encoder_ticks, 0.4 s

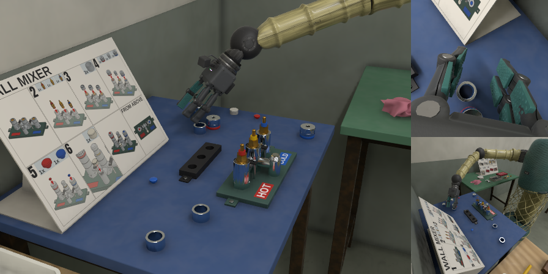R joints 93 25 68 70 111 30 -16, 1012 1 918, 43 53 -73, 78 -62 1, 49. Torso joints 674. Camera 335 876 1390, 52 -73 -45, -82 -58 -1
3104,2331,2826,2847,3307,2384,1867,49,674

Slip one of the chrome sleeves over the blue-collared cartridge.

3043,2350,2932,2815,3392,2483,1635,49,674
